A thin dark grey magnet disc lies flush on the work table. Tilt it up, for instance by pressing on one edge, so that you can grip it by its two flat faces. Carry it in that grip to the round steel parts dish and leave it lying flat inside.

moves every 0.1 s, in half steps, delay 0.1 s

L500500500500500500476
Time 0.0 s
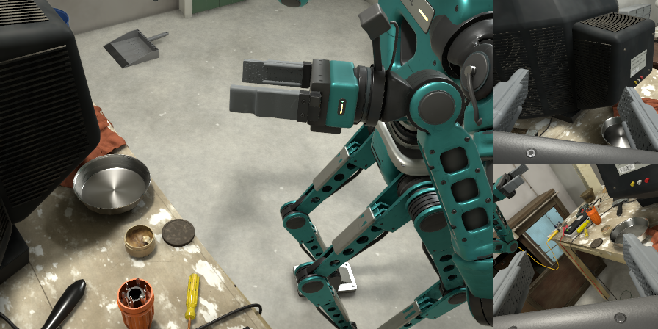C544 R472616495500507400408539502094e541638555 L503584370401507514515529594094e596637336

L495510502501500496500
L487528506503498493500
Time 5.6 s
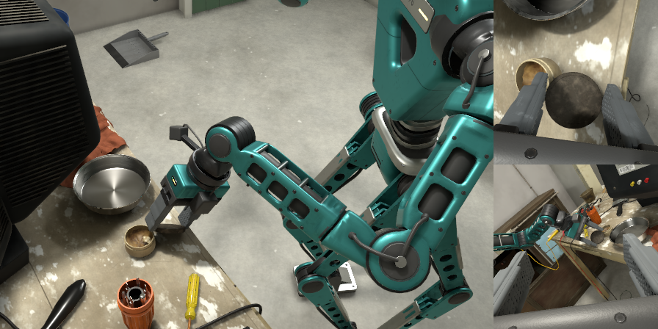C544 R472616495500507400408539502094e541638555 L477673387455589491580544541058e561641352

L498498499457540478500
L500498500457540478500e454454503
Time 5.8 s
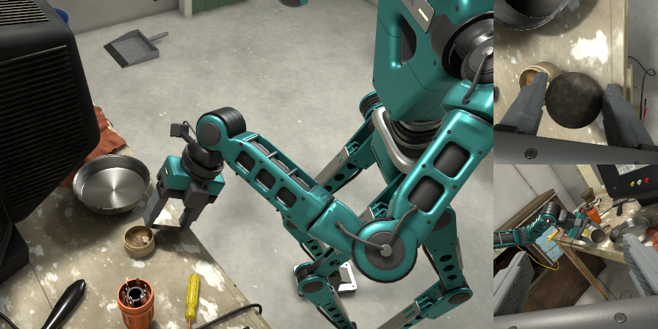C544 R472616495500507400408539502094e541638555 L476673387461590483588542522058e556638353

L501500498459538479500e453444499
L501502496461536480500e460448503
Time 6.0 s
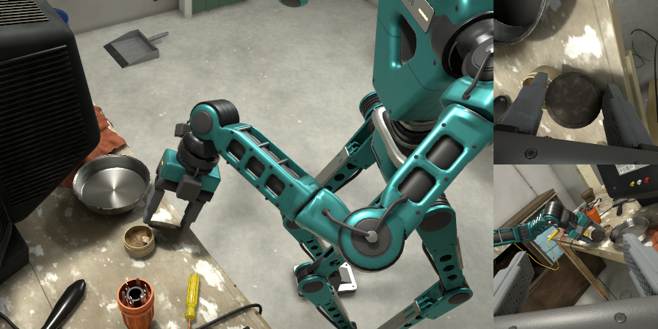C544 R472616495500507400408539502094e541638555 L476673387465590474593537500058e551633354

L505502498461536480500e462452509
L505502498464532481500e466454510
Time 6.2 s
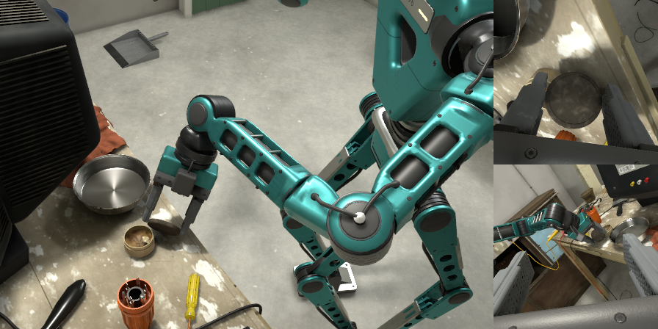C544 R472616495500507400408539502094e541638555 L477673387467588464594528482058e546627354

L503502497468530483500e470458512
L503502497471524486500
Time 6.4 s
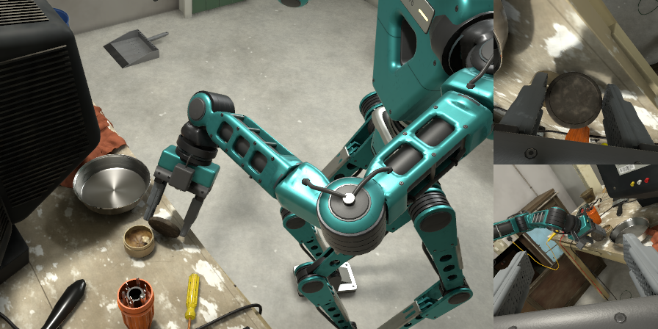C544 R472616495500507400408539502094e541638555 L477674386469583454592515463058e541620356

L503502499478520489500e482480512
L500504500486514492500e486480507
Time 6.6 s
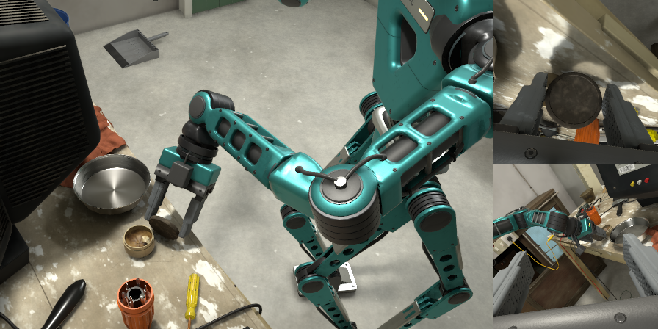C544 R472616495500507400408539502094e541638555 L477674386469580450590508456058e540619357

L500506500491508494500
Le494492504
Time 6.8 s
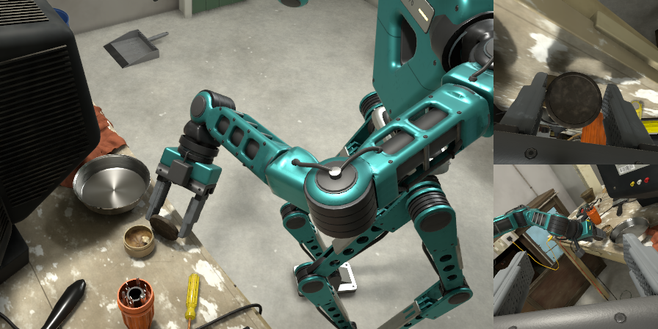C544 R472616495500507400408539502094e541638555 L477674386468578447587502451058e538617357

hold
hold
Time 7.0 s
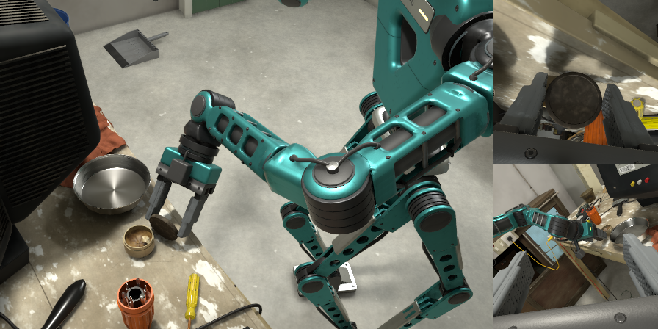C544 R472616495500507400408539502094e541638555 L477674386468577445586500449058e538616358

L500500500500500500500
hold
hold
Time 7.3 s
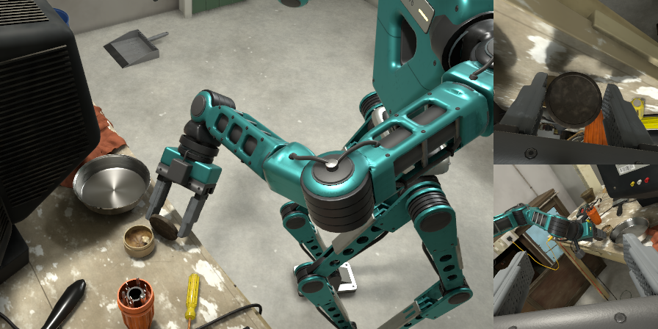C544 R472616495500507400408539502094e541638555 L477674386468577445586500449058e537615358

hold
L500500500500500500510
L500500500500500500508
hold
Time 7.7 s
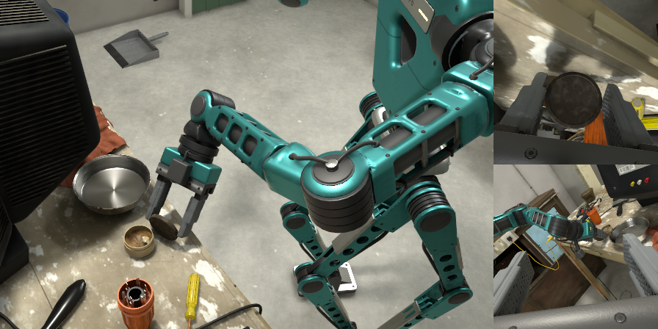C544 R472616495500507400408539502094e541638555 L477674386468577445586500449058e538615358

hold
L500500500500500500505
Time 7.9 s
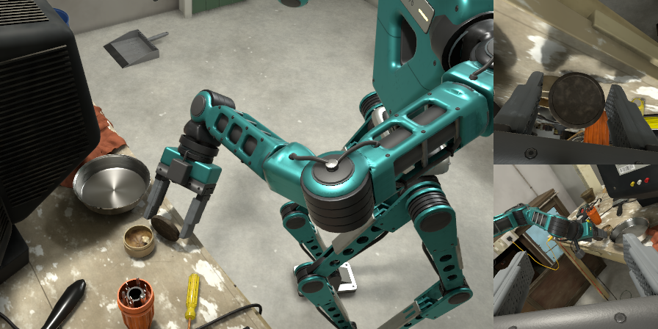C544 R472616495500507400408539502094e541638555 L477674386468577445586500449066e538615358

L500502500504496501500
L501504498509492504500
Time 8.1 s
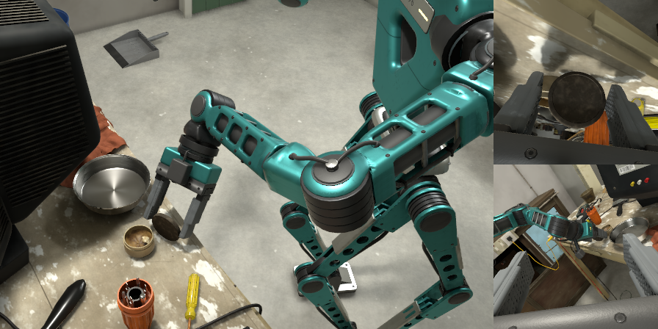C544 R472616495500507400408539502094e541638555 L477674386468578446586500449066e538615358

L501502498519484506500
L497498501529476509500
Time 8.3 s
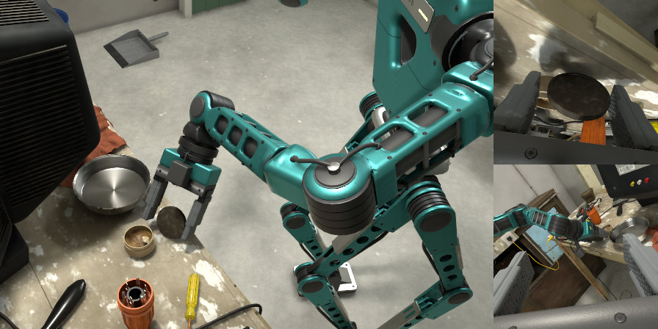C544 R472616495500507400408539502094e541638555 L478675386469580448588504453071e538616357

L497496501536470512500
L497496501542466514500
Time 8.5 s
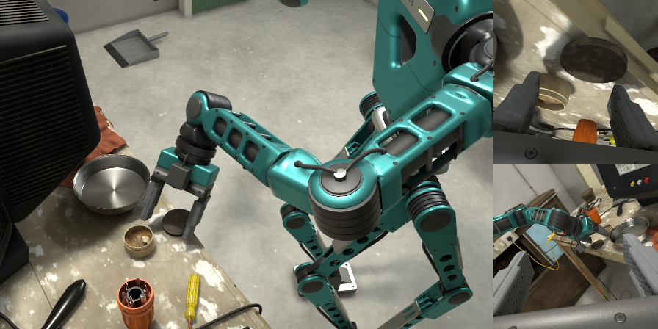C544 R472616495500507400408539502094e541638555 L477674386471584455592513464071e540616356

L497496501545462516500
L498496499549458517496
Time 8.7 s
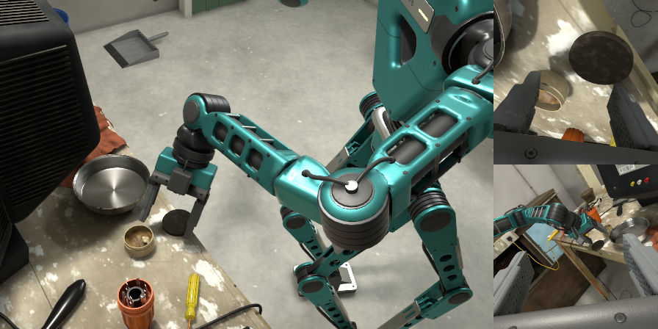C544 R472616495500507400408539502094e541638555 L477674386471589466595523480071e542617352

L497496497549458517500
L497496497549460517488
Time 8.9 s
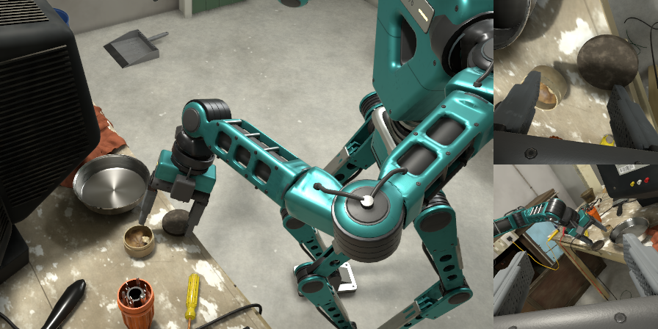C544 R472616495500507400408539502094e541638555 L477673386469593478595532501071e546618349

L499496497549458517500
L501496498549458517488
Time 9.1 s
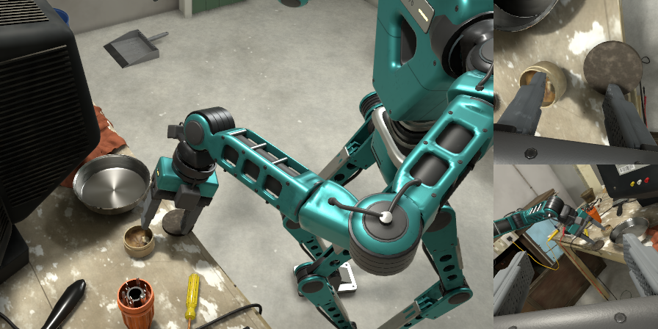C544 R472616495500507400408539502094e541638555 L476673385466593491591536523059e551620345

L501498498547460517500
L500498496547460517487
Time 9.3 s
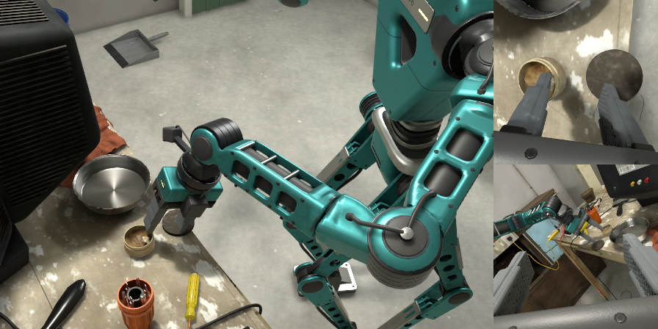C544 R472616495500507400408539502094e541638555 L476672385460592502583535544048e556621341

L501498496549458517500
L501500496549458517491
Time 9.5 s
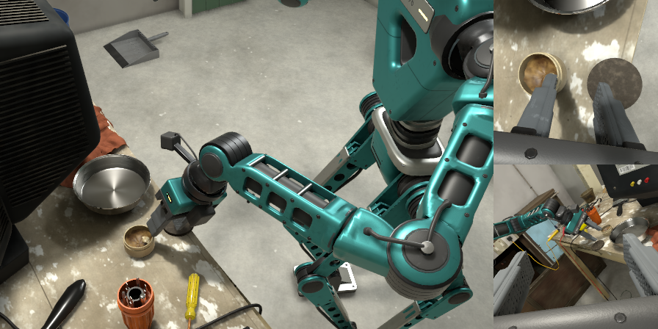C544 R472616495500507400408539502094e541638555 L476672385453587512572530562037e562623338

L501500496545462516500
L501500496542464514500
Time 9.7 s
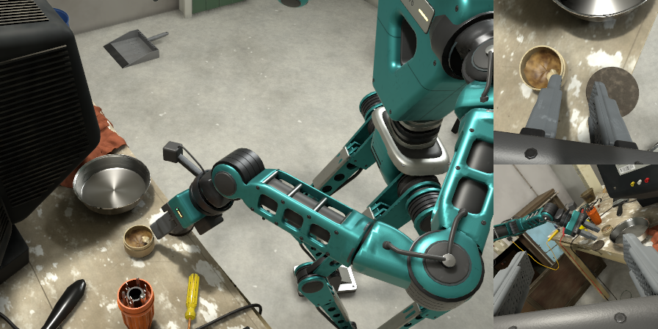C544 R472616495500507400408539502094e541638555 L477672384445581520559522578031e568625336

L503500499538468513500
L503502499530474512500
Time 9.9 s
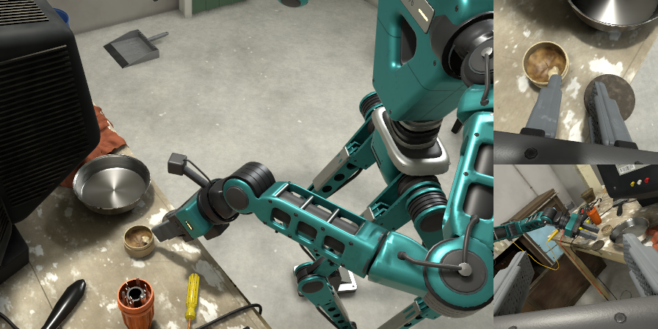C544 R472616495500507400408539502094e541638555 L477672384436573525545509589031e576627334

L502502501520482508500
L500500500513488505500
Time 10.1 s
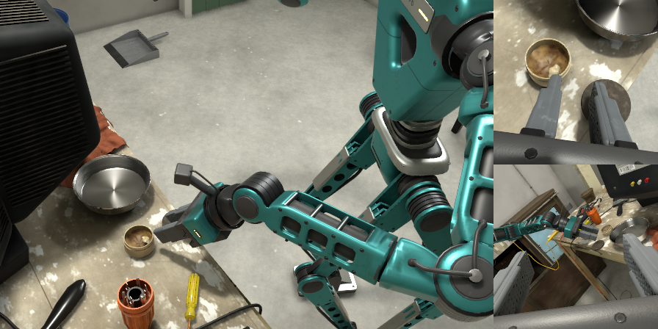C544 R472616495500507400408539502094e541638555 L477672384433569526539504592031e577628334

L500500500507494503500
hold
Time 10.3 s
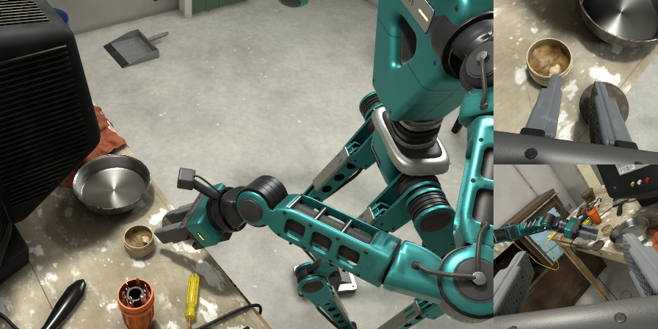C544 R472616495500507400408539502094e541638555 L477672384430567526535500594031e579629334

hold
L504496512501502503540
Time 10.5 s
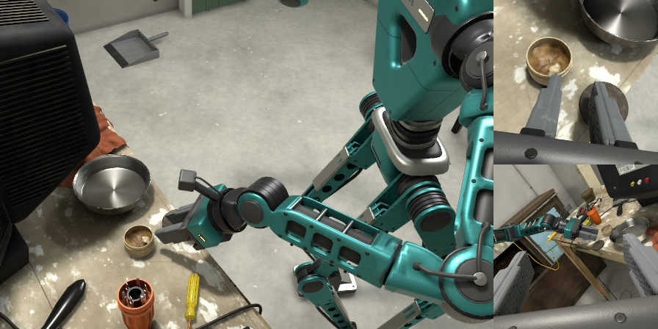C544 R472616495500507400408539502094e541638555 L477672384430567526535500594031e580629334

L507494525503504508540
L512496530504506510540
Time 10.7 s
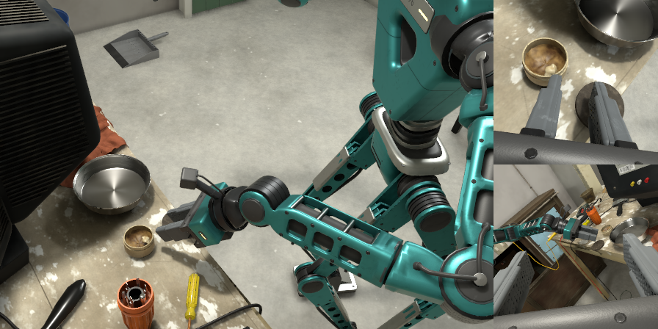C544 R472616495500507400408539502094e541638555 L478671386429565528536500593032e580629334

L513500533504508512536
L510502530504506510500
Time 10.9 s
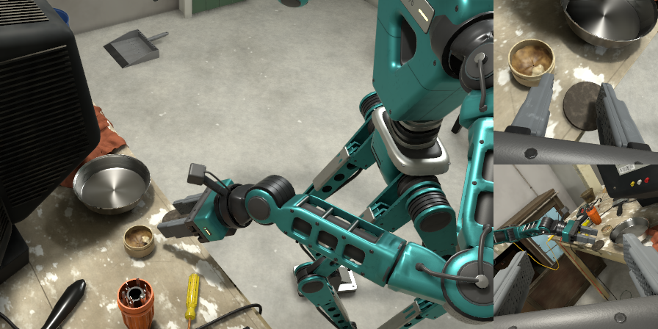C544 R472616495500507400408539502094e541638555 L479671389427562530538500592050e581630334

L507504525503504508500
L506502513
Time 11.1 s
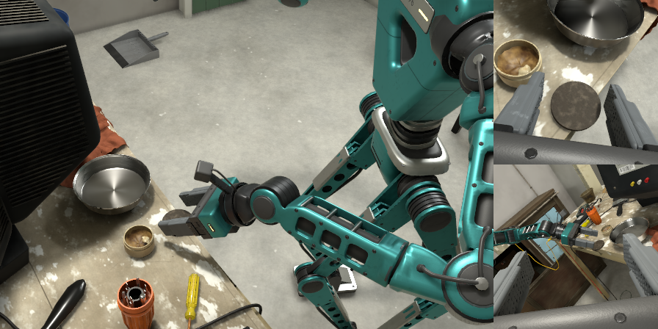C544 R472616495500507400408539502094e541638555 L480672392426558533540500591068e582632334

hold
L500500500
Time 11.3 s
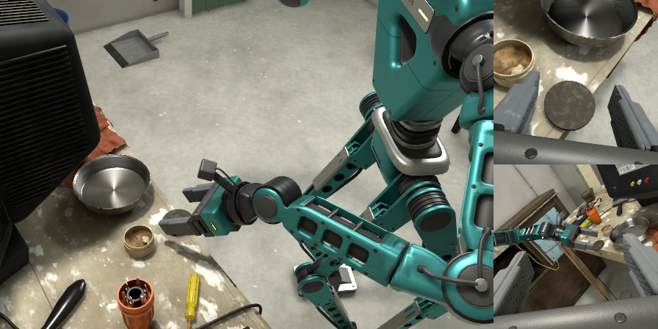C544 R472616495500507400408539502094e541638555 L481672393425557533541500591073e583633335

hold
L500502500502500501496
L498510499
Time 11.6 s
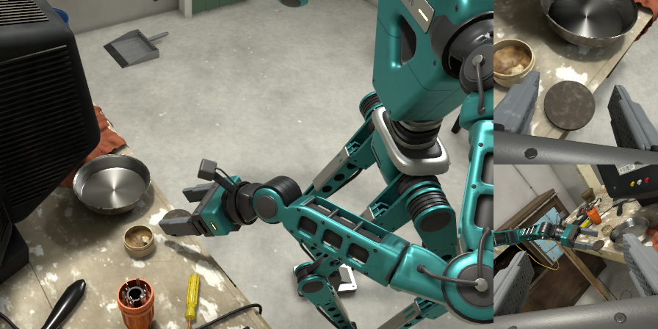C544 R472616495500507400408539502094e541638555 L481672394425557533541500591073e583633335

L496518499500500500500
L496520499
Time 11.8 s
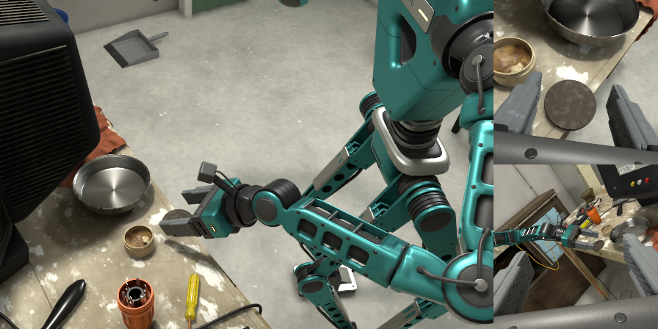C544 R472616495500507400408539502094e541638555 L480673393425557534541500591069e583633335

L496520499
L498516499
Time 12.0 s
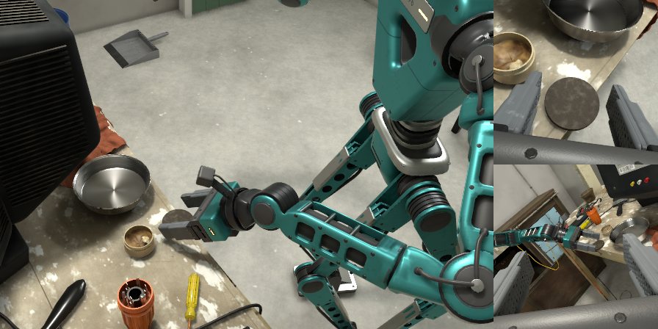C544 R472616495500507400408539502094e541638555 L480675393425557534541500591069e583634336

L500510500
hold
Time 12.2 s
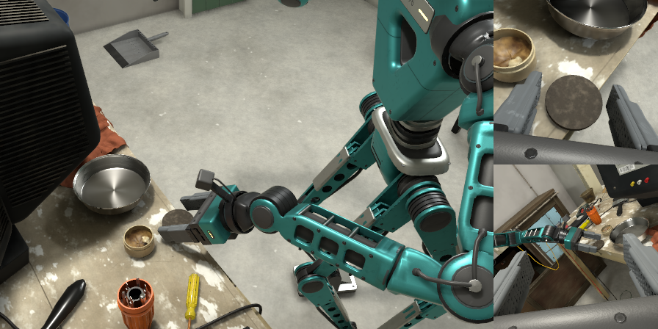C544 R472616495500507400408539502094e541638555 L480677393425557534541500591069e583635336

hold
L500504500501500498483
hold
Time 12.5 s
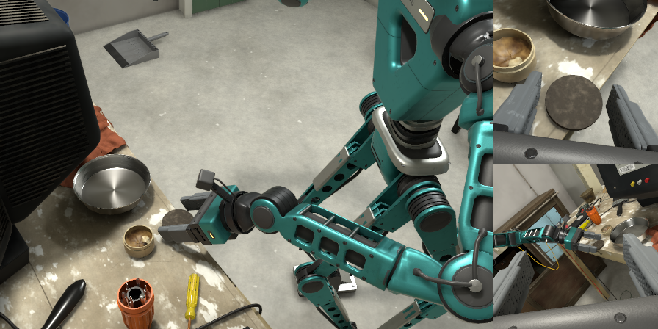C544 R472616495500507400408539502094e541638555 L480677393425557534541500591068e583635336

hold
L501504503
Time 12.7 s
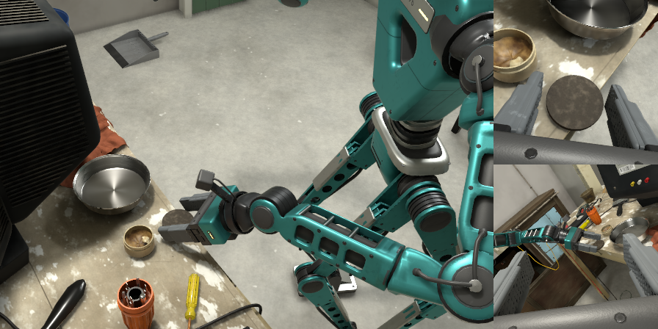C544 R472616495500507400408539502094e541638555 L479677393425557533541500591061e583635336

hold
hold
L501504503501500498492
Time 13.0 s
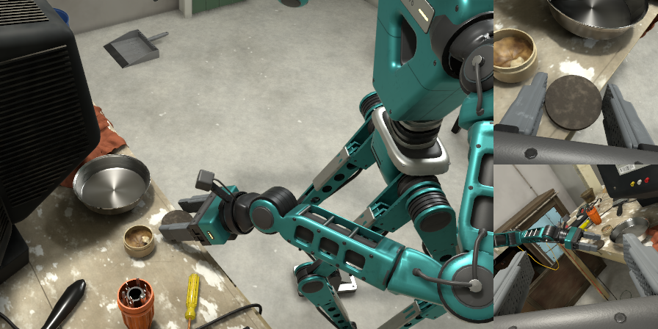C544 R472616495500507400408539502094e541638555 L479677393425557533541501591058e583635336

hold
L501502503
L503502503497504497500
L502500505493508497500
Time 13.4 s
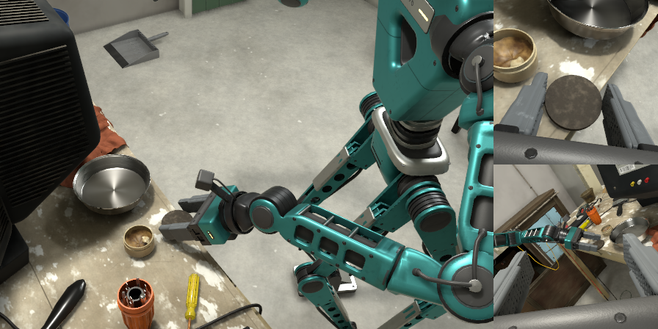C544 R472616495500507400408539502094e541638555 L480677393425557533541501591058e583635336

L501498503486512497500
L501496498478516496500
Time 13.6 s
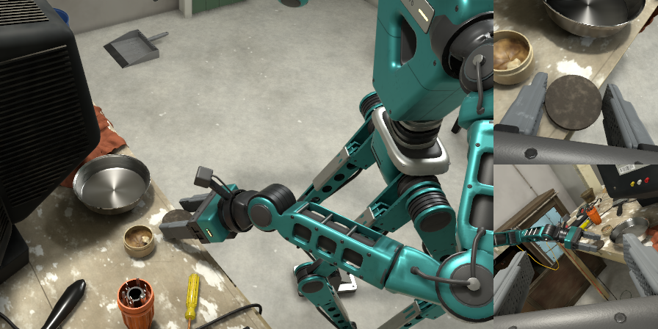C544 R472616495500507400408539502094e541638555 L480677393427560534544503590058e582634336

L500494494473522493500
L502494490467528491500
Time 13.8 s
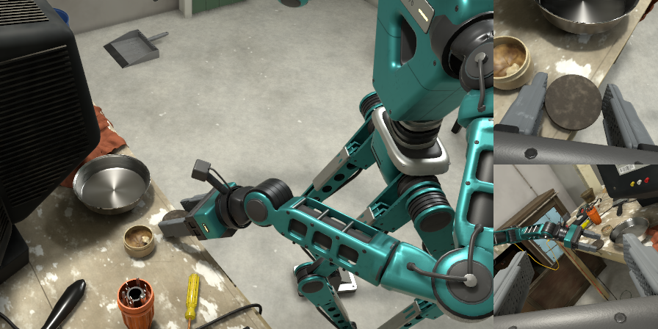C544 R472616495500507400408539502094e541638555 L480676393431564533551511585058e580632335

L502492484462532491500
L502490479460534493500e470464494
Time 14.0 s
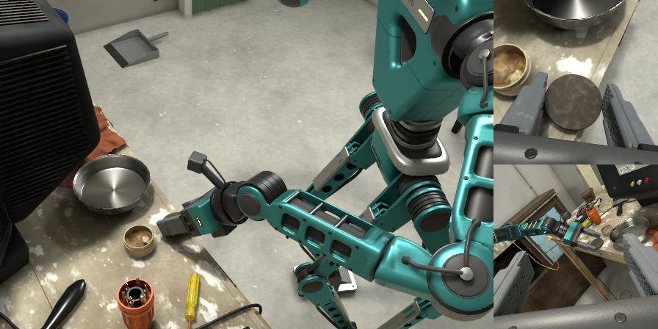C544 R472616495500507400408539502094e541638555 L480676392437571531561520577058e576628334

L504492474458534492500e469466496
L506494470457534489500
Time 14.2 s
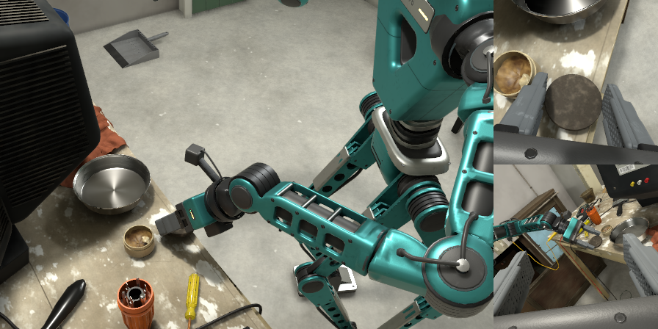C544 R472616495500507400408539502094e541638555 L481674388445579526573531561058e572622333

L504494467457536489500
L504494467456536491500
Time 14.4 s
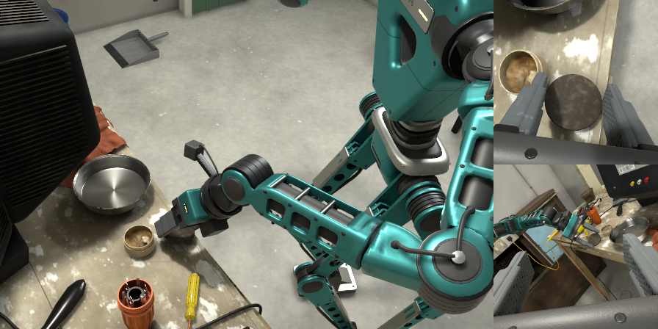C544 R472616495500507400408539502094e541638555 L481674386450584521580535549058e570621333

L506496470456536491500
L506498470457534489500
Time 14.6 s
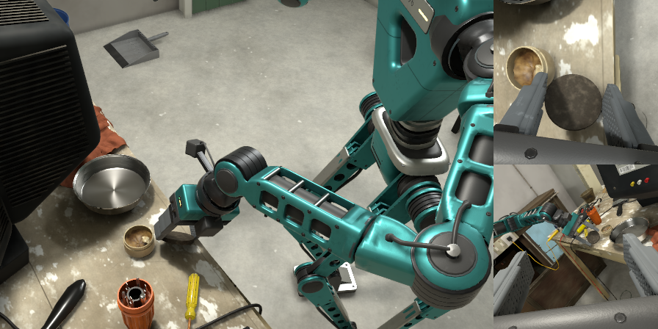C544 R472616495500507400408539502094e541638555 L482674382456589513587539531058e568619333

L503498471457534489500
L503498475456536491500
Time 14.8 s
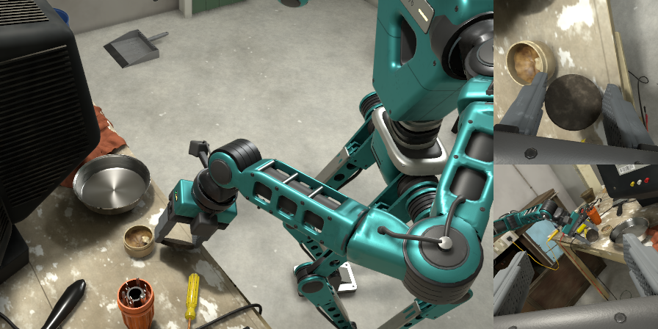C544 R472616495500507400408539502094e541638555 L482673379460592503591539512058e565617334

L505500483456536491500
L505500487457534489500
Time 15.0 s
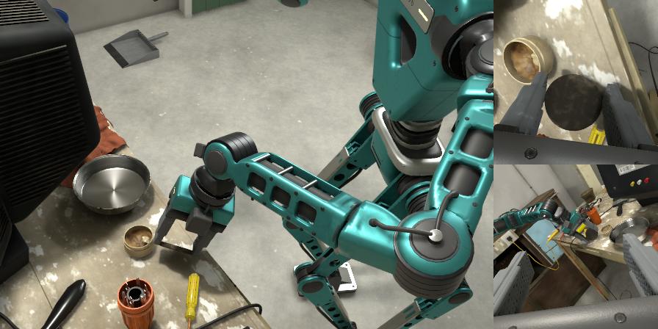C544 R472616495500507400408539502094e541638555 L483673376463593493593536493058e562616335

L504500491459532490500
L504502495461530491500
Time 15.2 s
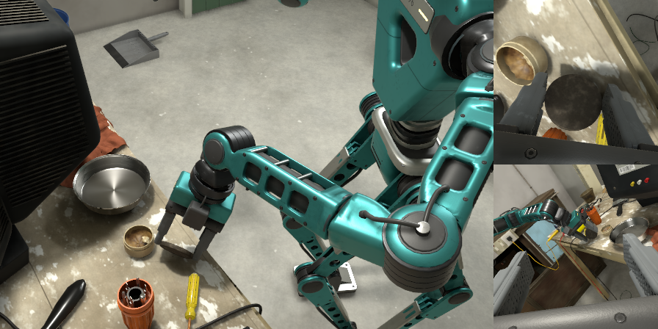C544 R472616495500507400408539502094e541638555 L483673375466592482592529475058e559615337

L503502497462530491500
L501502498466528493500
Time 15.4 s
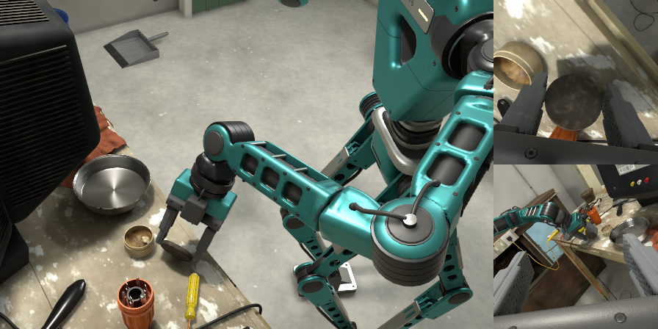C544 R472616495500507400408539502094e541638555 L484674374466590473589521460058e556615339

L503502499471524493500
L503502499474520494500
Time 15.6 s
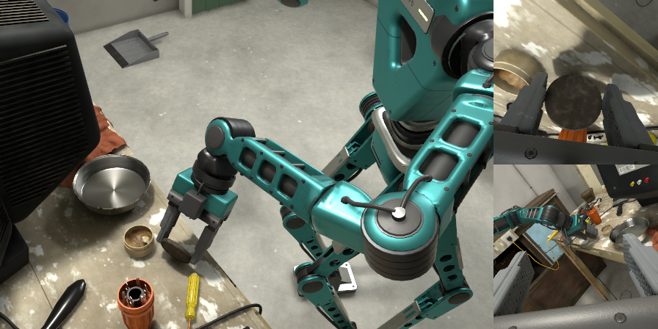C544 R472616495500507400408539502094e541638555 L484674374466587465585513449058e554615340

L501502498480516496500
L501502498484514496500
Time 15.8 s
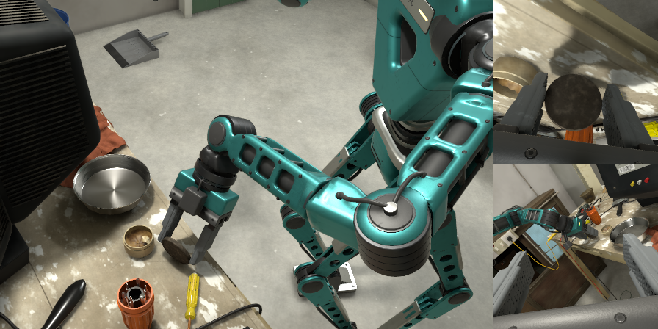C544 R472616495500507400408539502094e541638555 L484674374465584460581506442058e552614342

L503500499488510497500
L500500500492504499500
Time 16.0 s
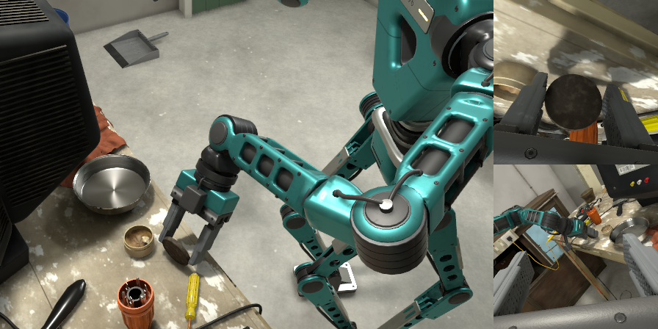C544 R472616495500507400408539502094e541638555 L484674374464583457578502438058e551614342

L500500500496502499500
hold
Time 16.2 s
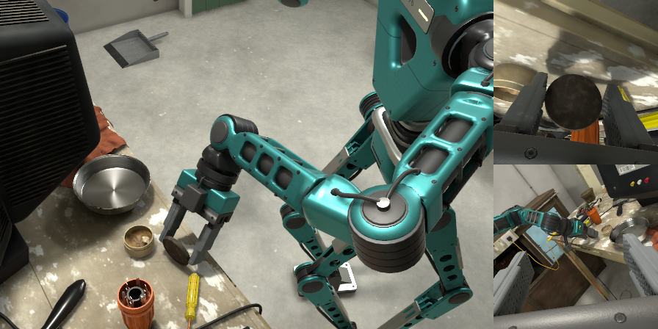C544 R472616495500507400408539502094e541638555 L484674374464581455578500437058e550614343

hold
hold
L501500503493500506500
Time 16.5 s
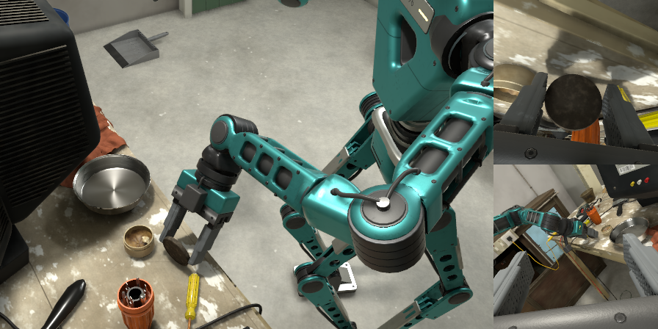C544 R472616495500507400408539502094e541638555 L484674374464582455577500437058e550614343

L501502503489500511500
L501502503493500508500
